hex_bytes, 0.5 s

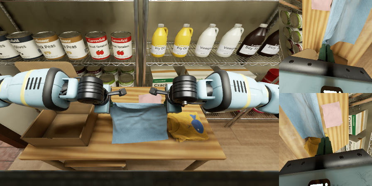R 131 401 341, -2 88 48, 1 -48 88, 2. L -143 404 341, 2 87 48, -1 48 -87, 2. Base. Head 0 44. Camera 1438, 0 69 72, 100 0 0

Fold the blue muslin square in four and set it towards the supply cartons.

7F0883A496E07DC7FFFFF7FA788A3F9247E5809F79800800800800800
